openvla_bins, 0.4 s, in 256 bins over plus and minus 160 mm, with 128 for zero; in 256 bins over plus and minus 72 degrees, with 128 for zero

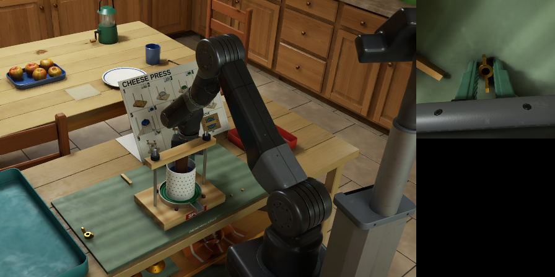R -73 101 1731, -6 84 54, 99 10 -6, 19. Base. Camera 1044, 6 -84 -54

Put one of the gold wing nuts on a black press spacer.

128 108 115 128 124 125 1 128 128 128
